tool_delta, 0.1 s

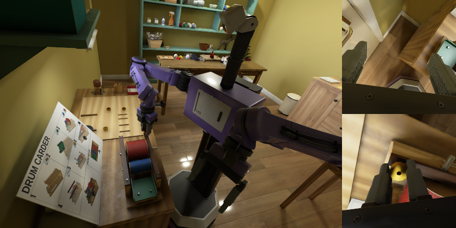R -54 573 637, 0 100 0, 75 0 -66, 26. L 147 403 236, -37 87 -33, -67 0 74, 94. Base. Camera 698, 7 58 81, 99 -13 0

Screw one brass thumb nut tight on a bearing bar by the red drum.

R500500506499501501492 L500500500500500500500 B500500500
